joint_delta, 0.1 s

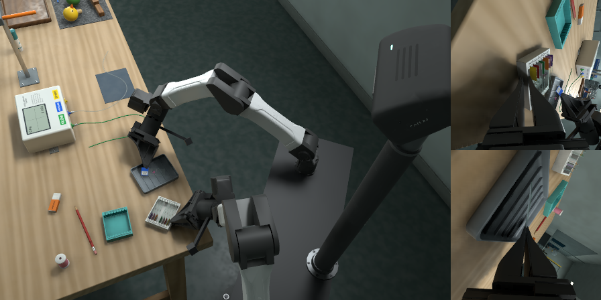R joints 0 60 66 38 30 1, 543 -152 30, 14 86 -49, -22 50 84, 0. L joints 61 37 117 -10 133 -46, 388 0 20, 81 -5 -59, 59 -1 81, 8. Camera 139 484 1117, 14 -58 -81, -95 -31 6

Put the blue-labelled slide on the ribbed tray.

R500500500500505500504 L500500500500500500499
